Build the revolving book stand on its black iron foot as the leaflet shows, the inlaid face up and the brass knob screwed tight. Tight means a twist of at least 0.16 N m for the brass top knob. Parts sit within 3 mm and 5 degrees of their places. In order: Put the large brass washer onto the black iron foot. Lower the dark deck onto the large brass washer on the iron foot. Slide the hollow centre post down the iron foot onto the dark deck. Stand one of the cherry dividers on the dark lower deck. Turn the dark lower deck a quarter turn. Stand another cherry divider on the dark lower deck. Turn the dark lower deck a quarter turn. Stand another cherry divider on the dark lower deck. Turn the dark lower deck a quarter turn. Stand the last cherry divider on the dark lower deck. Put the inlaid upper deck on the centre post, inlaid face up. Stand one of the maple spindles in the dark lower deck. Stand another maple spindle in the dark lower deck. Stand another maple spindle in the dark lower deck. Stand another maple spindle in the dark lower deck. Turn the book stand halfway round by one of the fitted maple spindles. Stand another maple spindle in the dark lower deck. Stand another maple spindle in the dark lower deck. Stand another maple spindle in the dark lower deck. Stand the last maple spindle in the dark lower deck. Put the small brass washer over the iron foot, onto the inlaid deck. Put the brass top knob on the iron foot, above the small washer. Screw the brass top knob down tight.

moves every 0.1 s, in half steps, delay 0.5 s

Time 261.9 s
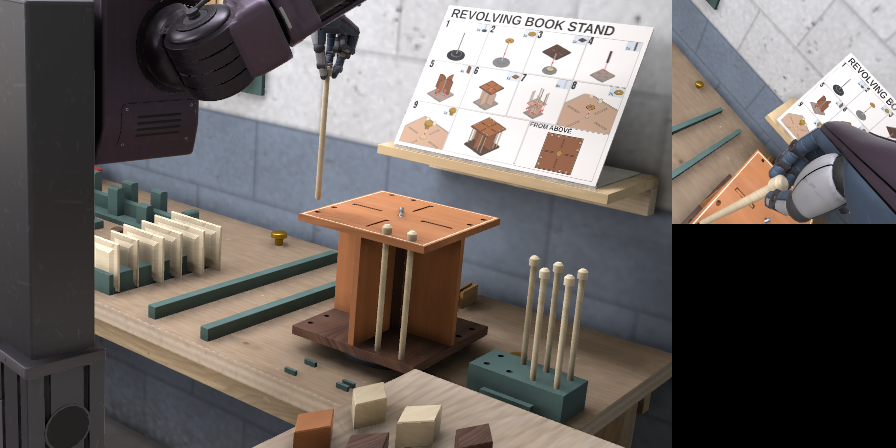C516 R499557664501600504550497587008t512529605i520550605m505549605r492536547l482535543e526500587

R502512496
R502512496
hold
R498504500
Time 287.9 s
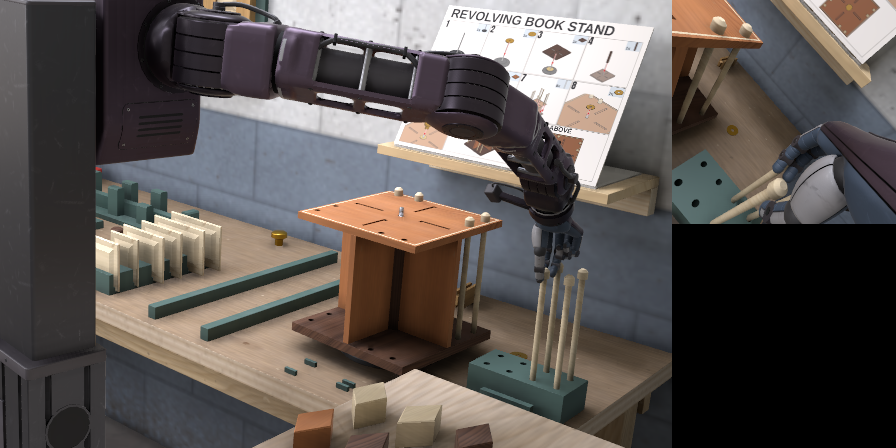C516 R588620617500600500549500587026t513520604i520558605m505558605r492534555l482533550e542545550

Rt500504500i500496500m500495500
Rt500504500i500496500m500495500
Rt500499500i500496500m500495500
Ri500496501m500500499
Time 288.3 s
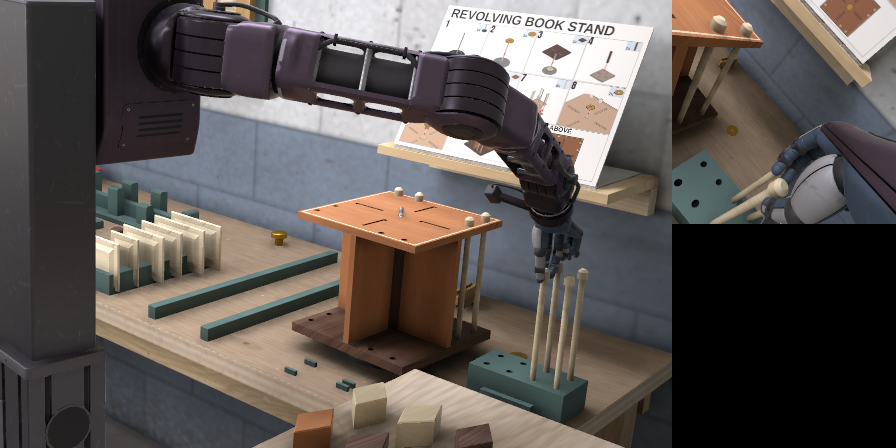C516 R588620618500600500549500587018t513524604i520555605m506554605r492534555l482533550e542545550

Ri500496500m500501499
Ri500494500
Rt500504499i500497499m500499500
Rt500509498i499497498m499496499r500500499
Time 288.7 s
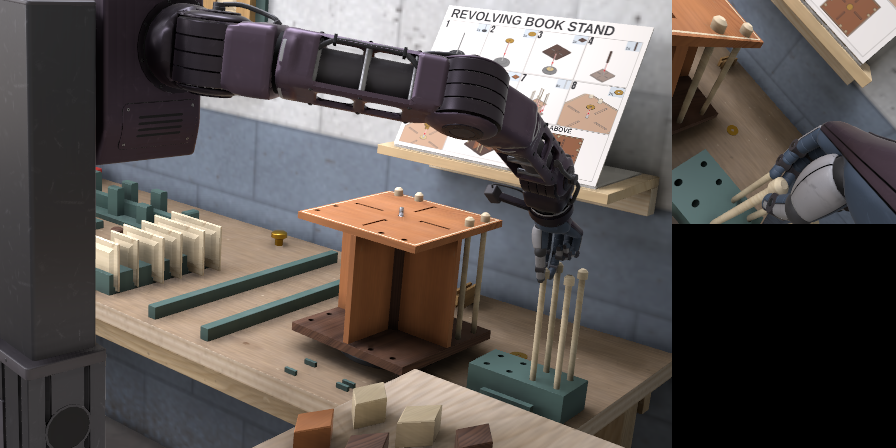C516 R588620618500600500549500587012t513526605i520550605m506550606r492534555l482533550e542545550

Rr500500497l501500498
hold
Rt501508498i500497499
Rm500496498r500500498l500500498
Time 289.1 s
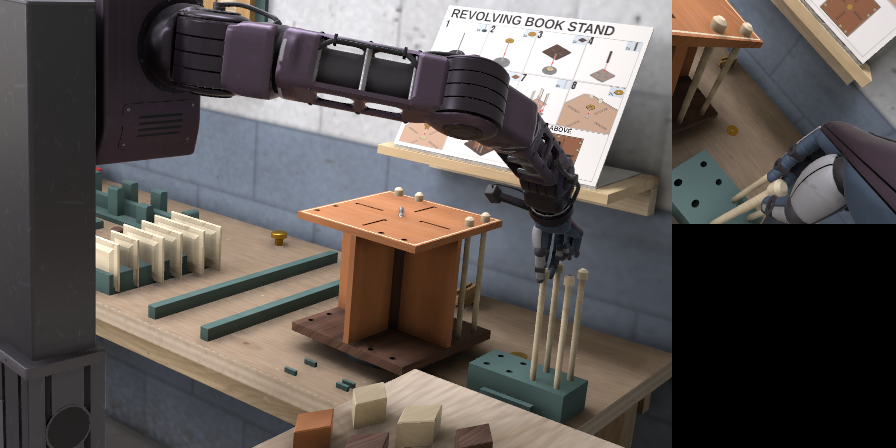C516 R588620618500600500549500587012t513524605i520546606m506550605r492534555l482533550e542545550

Rt501508498m500495498r500500498
Ri499497499r500500498l500500498
Rr500500498l500501498
hold
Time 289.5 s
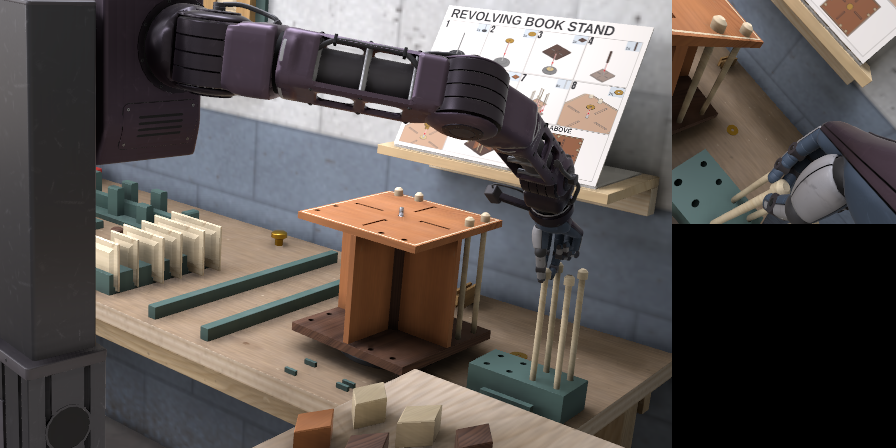C516 R588620618500600500549500587009t513526604i520546605m505550605r492534553l482533548e542545550

R496496500
Rr500501498l500501498
hold
hold
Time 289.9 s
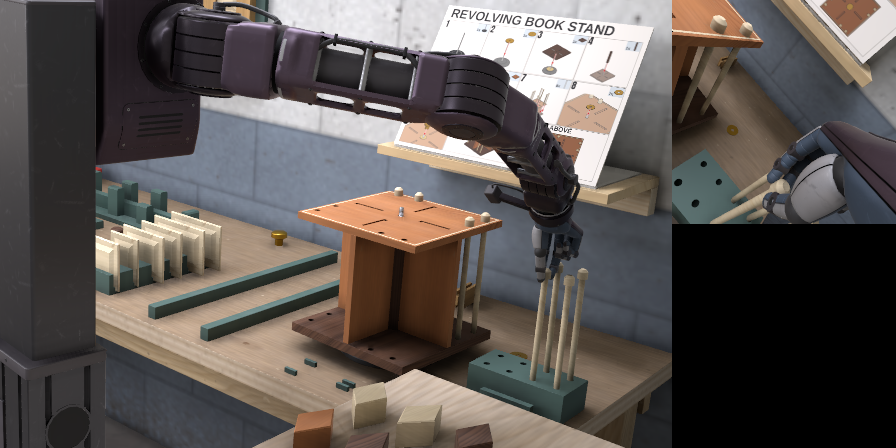C516 R588620618500600500549500587008t513527604i520546605m505550605r492534550l482534545e542545550

Rt500504499i500499500m500498499
Rt500501500i500499500m500499500r500499501l500500501
Rt500498500i500502500m500502500
Rt500496500i500504500m500504500
Rt500492500i501511500m500508500r500500502l500500501
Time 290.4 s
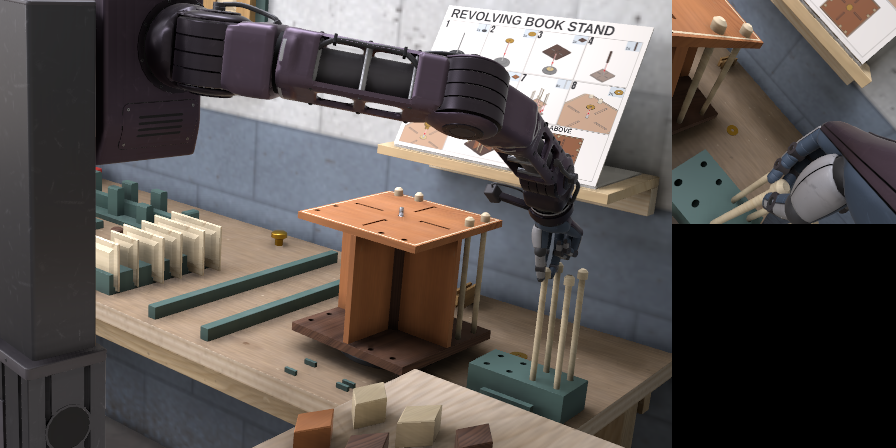C516 R588620618500600500549500587008t513527604i520546605m505550605r492535548l482535543e542545550

Rt500494500i500511500m500508500r500500503l501498503
Rt500497500m500505500r500499503
Rr500501504l500500503
Rt500501500m501501500r500501503l500500502
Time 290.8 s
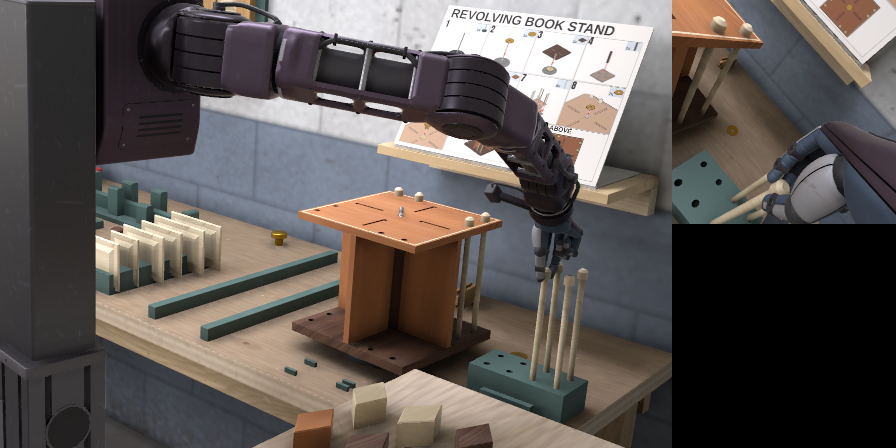C516 R588620618500600500549500587012t513525605i520548605m505552605r492534549l482535544e542545550

Rr500501503
Rl500500501
Rl500500501
R496490502
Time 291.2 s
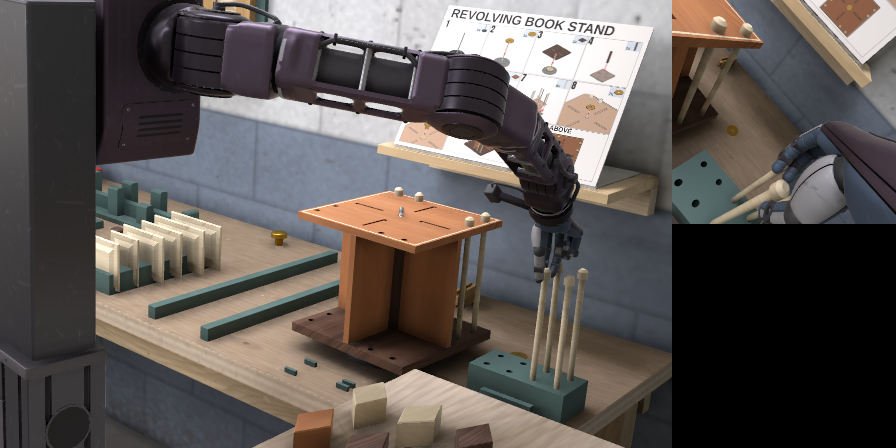C516 R588620617500600500549500587026t513519605i520558605m505558605r492533552l482533547e542545550

R496474502l500499501
R496460500
R498458500e499472490
R498468500
R496482500
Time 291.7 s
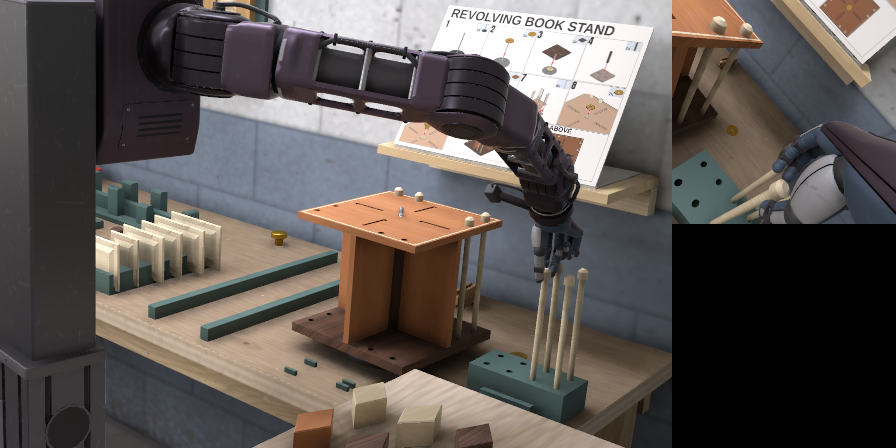C516 R588620618500600500549500587026t513520605i520559605m506558605r492534555l482534549e542545550

R496494500
hold
hold
R500510498
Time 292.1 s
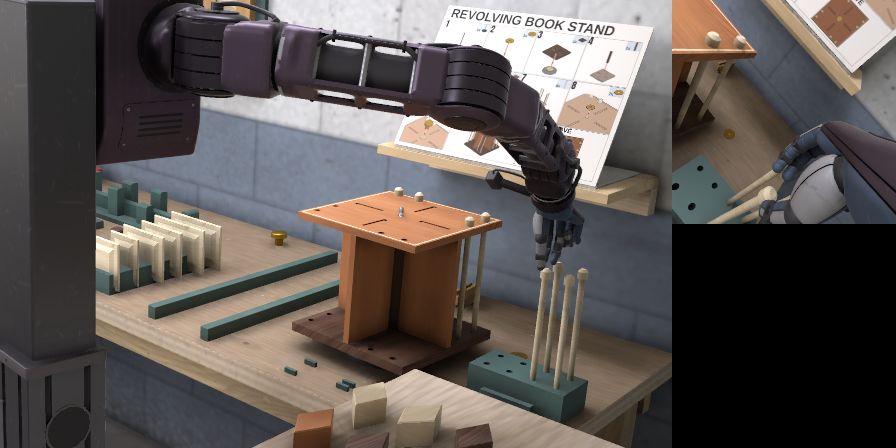C516 R588613618500600500549500587026t513520605i520559605m506559605r492534555l482533550e542540548

R502520498
R502528498
R500528498
R498526498
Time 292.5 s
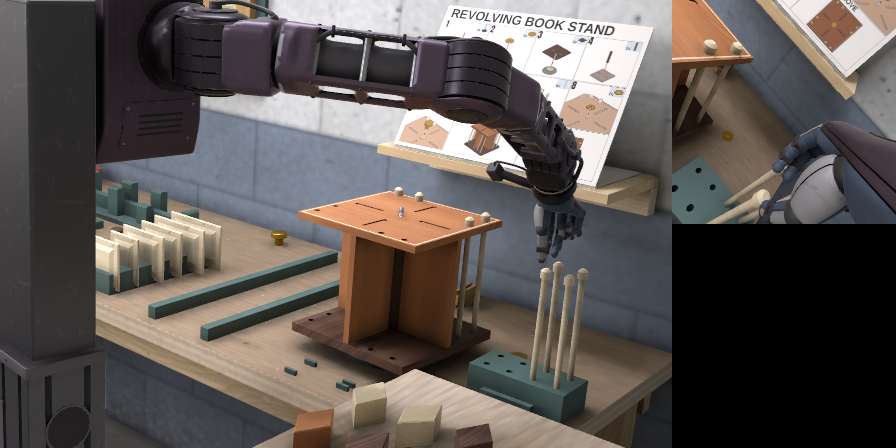C516 R588612618500600500549500587026t513520605i520559605m506559605r492534555l482533550e542540548

R496520500
R496512500
hold
hold
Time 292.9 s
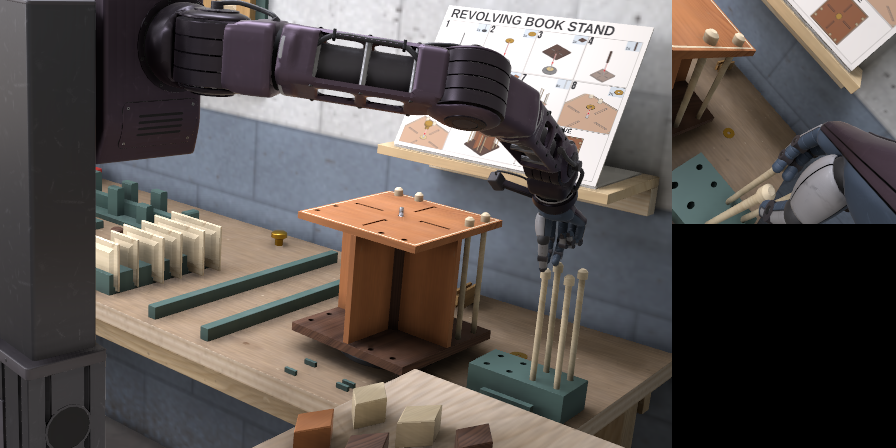C516 R589617617500600500549500587026t513520605i520559605m506559605r492534555l482533550e542543549

Rt500506500i500496500m500496500
hold
Ri500496500m500496500
Rt500505500i500496500m500495500
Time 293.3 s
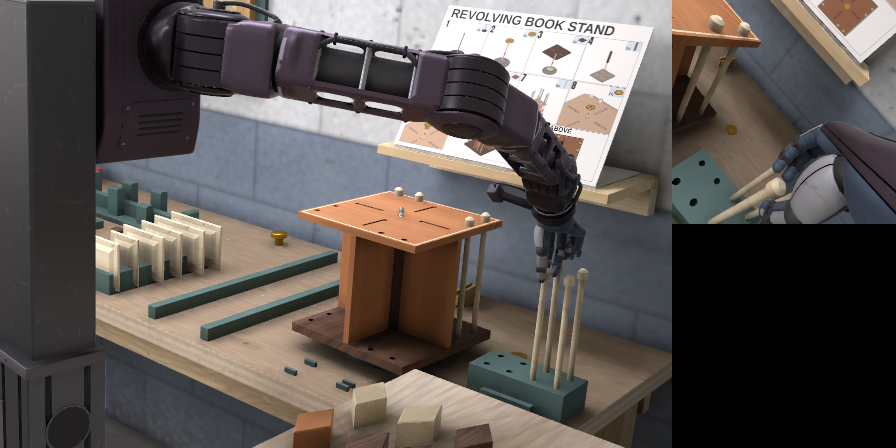C516 R589620617500600500549500587026t513520605i520559605m506558605r492534555l482533550e542545550

Rt499505500i500496500
Rt499503500i500496500m500495500
Rt500500499i500496500m500495500
Ri500495500m499500500
Rt500507498i499499499m499499499
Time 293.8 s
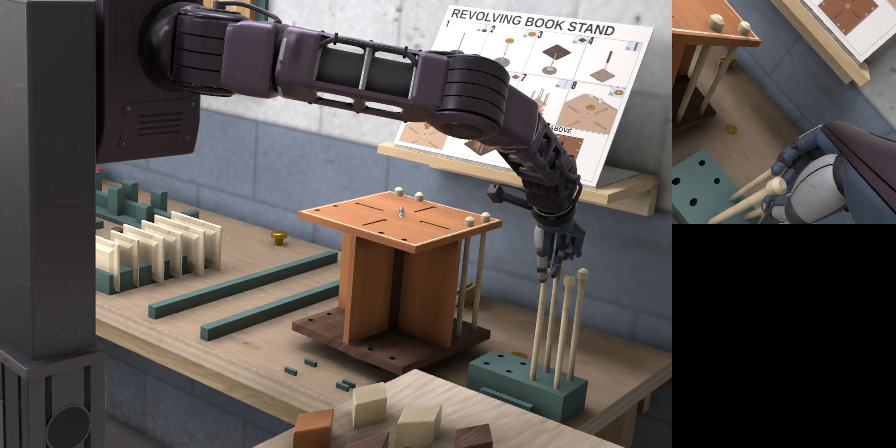C516 R589620617500600500549500587016t513525605i520555605m506554605r492534555l482533550e542545550

Rt501513497i499499499m500498499r500500498l501500499
Rt501513497i499499499m500497499l501500498
Ri499497499r500500497
Rt501509498i499495499m500496498l501500498
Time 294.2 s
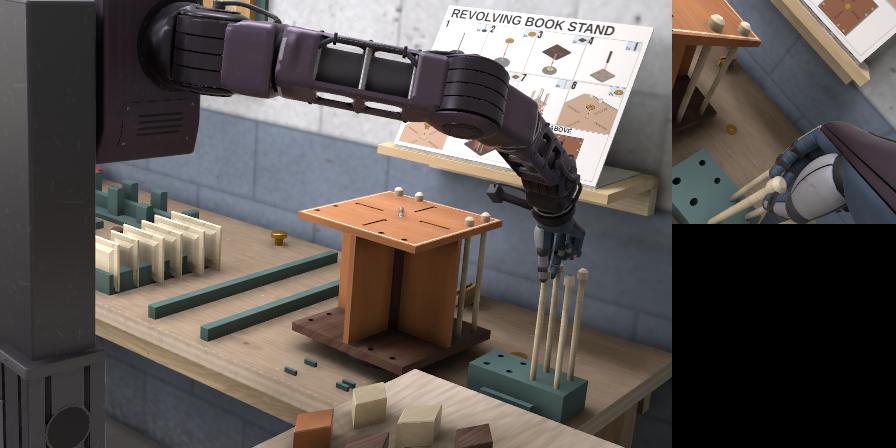C516 R589620617500600500549500587011t513526605i520550605m506549606r492534555l482533550e542545550

Rr499500498l500500498
Rr499500498
Rr500500498l500500498
R498488502
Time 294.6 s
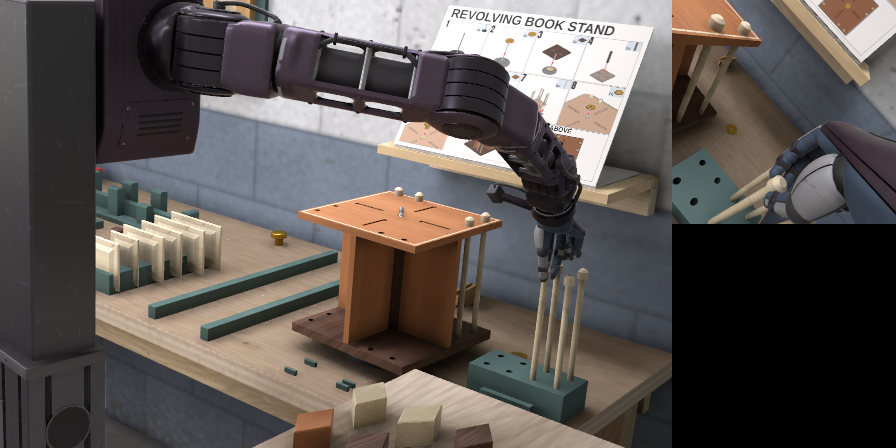C516 R589620617500600500549500587009t513529604i520551605m505550605r492534553l483533548e542545550

R498466502i500496498r500500498l500501498
R498442502
R494426502t500511496i499495498r500501498
R482416503l500501499
R464408505m499496498e494444468
R446402506m499495498r500501499l500501499e492440465
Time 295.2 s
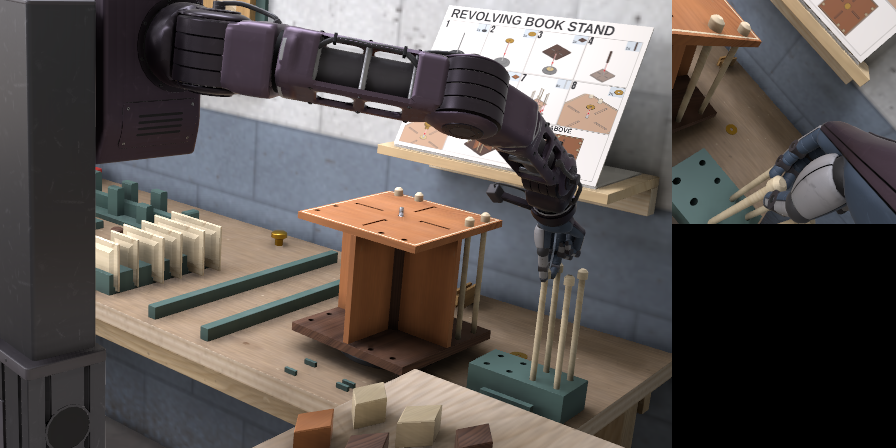C516 R589619617500600500549500587009t513528605i520551606m506550605r492534550l482533545e542544549

R434398509t501512496i499494498
R429400511m500494498
R425402513500500500500
R423402515m500495498
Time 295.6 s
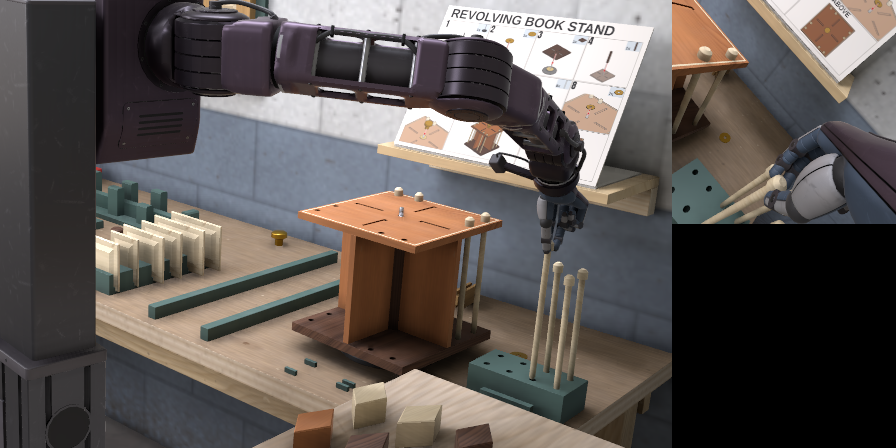C516 R587605618500600500549500587009t512529604i520551605m506550605r492535548l482534544e542536544

R421404518500500500500e487456487
R419406520
R415410522
R412414526500500500500
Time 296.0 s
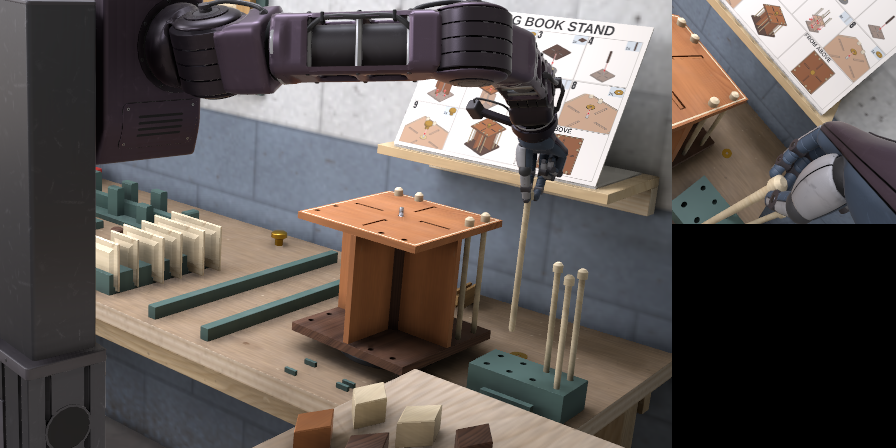C516 R575585619500600500549499587008t512529604i520551605m505549605r492536547l482535543e539526538

R408420527
R404436527502498502500
R402462527504498502500e491462521
R419496522
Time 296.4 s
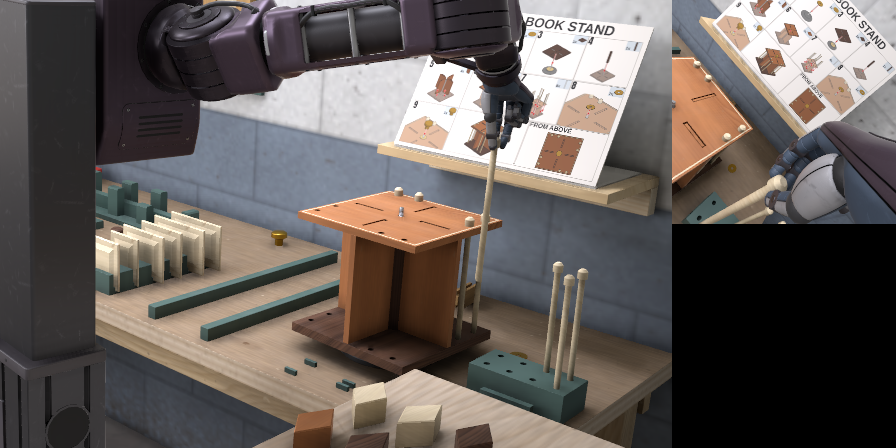C516 R561567623501600501549499587008t512529604i520551605m505549605r492536547l482535543e537518536

R453524513
R482534505
R496522502
hold
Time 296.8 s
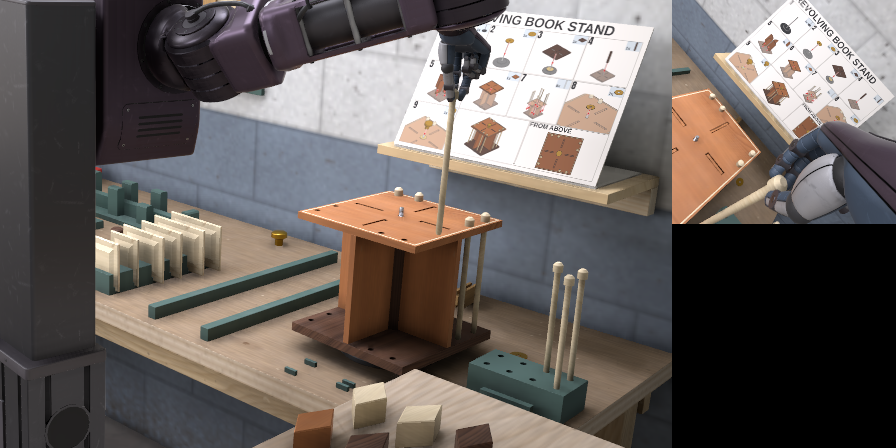C516 R543553628501600502549498587008t512529604i520551605m505549605r492536547l482535543e535510539

hold
hold
hold
hold
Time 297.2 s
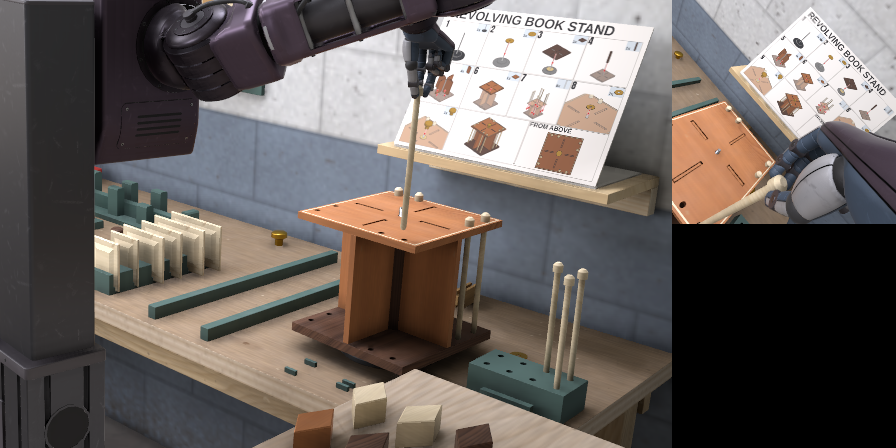C516 R535557630501600503549497587008t512529604i520551605m505549605r492536547l482535543e536510542

R500500500
hold
R498500502
R498500502
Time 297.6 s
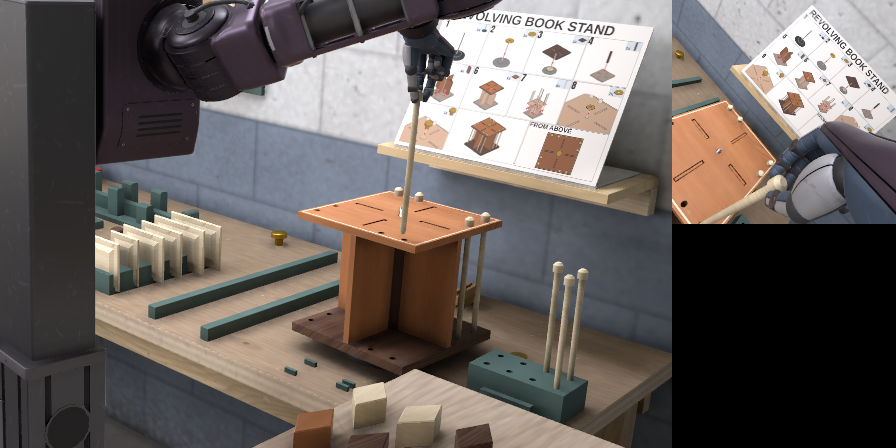C516 R535557630501600503549497587008t512529604i520551605m505549605r492536547l482535543e536510542

hold
hold
R500506504
R502512506t502511497i499493498m500494497
R502510506
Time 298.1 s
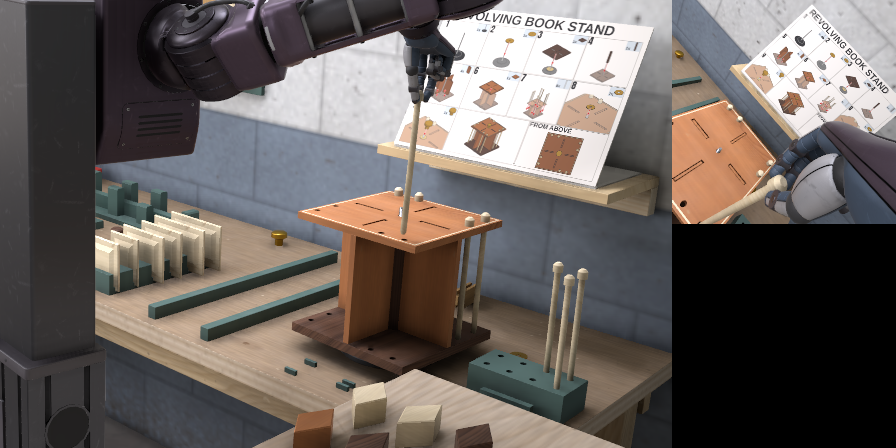C516 R535557630501600503549497587008t512529604i520551605m505549605r492536547l482535543e536510542

R498506504
R496504502
R496506500
R498508500
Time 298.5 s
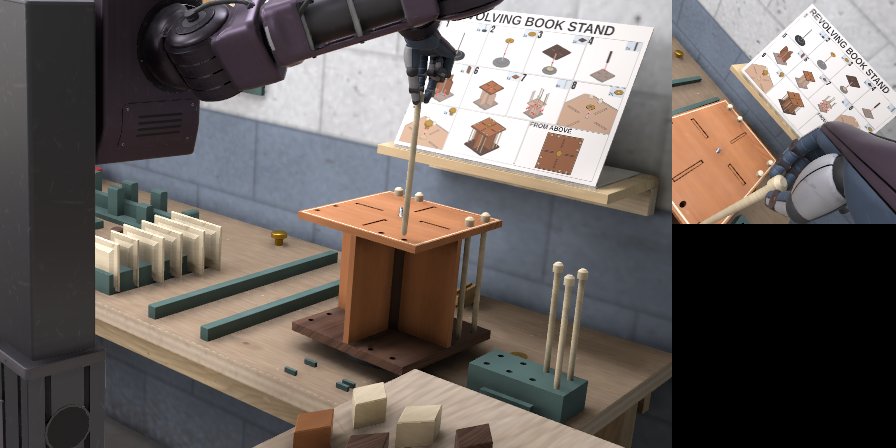C516 R536558630501600503549497587008t512529604i520551605m505549605r492536547l482535543e536510542

R498508500
R498508500
hold
Rt501512496m500496499
